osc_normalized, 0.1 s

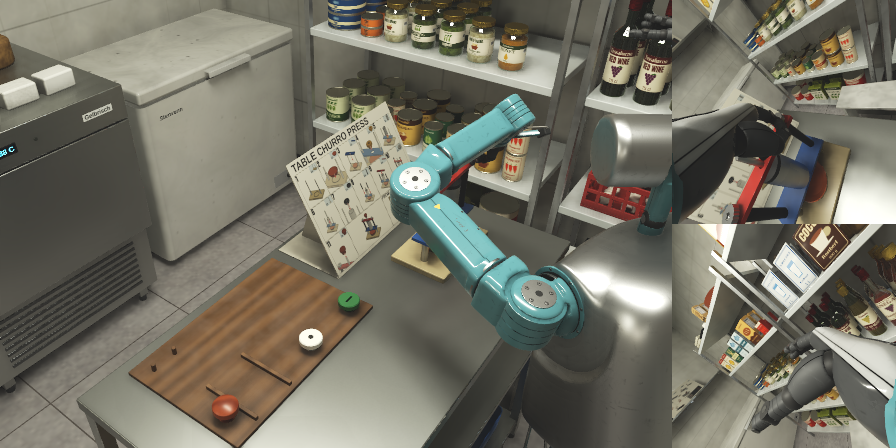R 499 -316 547, 86 50 3, 50 -86 -2, 96, tips 15 -12 123, 21 106 124, 4 106 125. L 563 4 232, 1 0 -100, -100 8 -1, 0, tips 33 -78 95, 25 -98 125, 6 -41 64. Base. Camera -437 817 991, 74 -33 -59, -41 -91 0

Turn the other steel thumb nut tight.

[0.000, 0.000, 0.000, 0.000, 0.000, 0.000, -1.00, 0.000, 0.000, 0.000, 0.000, 0.000, 0.000, 0.000, 0.000, 0.000, -0.002, 0.014, 0.001, 0.000, 0.000, 0.000, 1.00, 0.000, 0.000, 0.000, 0.013, -0.029, -0.009, 0.000, 0.000, 0.000, 0.000, 0.000, 0.000]
